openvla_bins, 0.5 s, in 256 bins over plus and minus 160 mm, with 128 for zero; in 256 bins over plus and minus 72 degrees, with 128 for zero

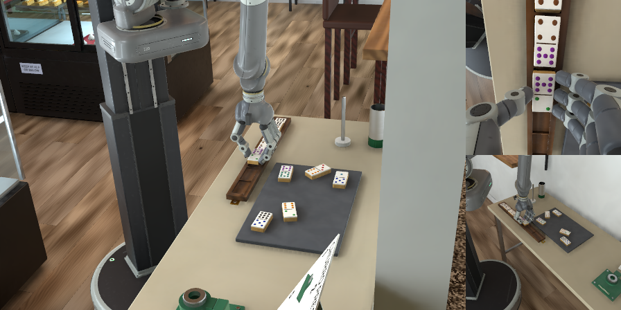R 70 -10 1914, 6 87 48, 95 10 -30, 31, tips 0 -28 176, 30 26 178, 0 26 178, -30 26 178. Base. Camera 963, -6 -88 -48

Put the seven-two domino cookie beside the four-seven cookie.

129 135 132 128 128 128 27 128 128 128 128 128 128 128 128 128 128 128 128 128 128 128
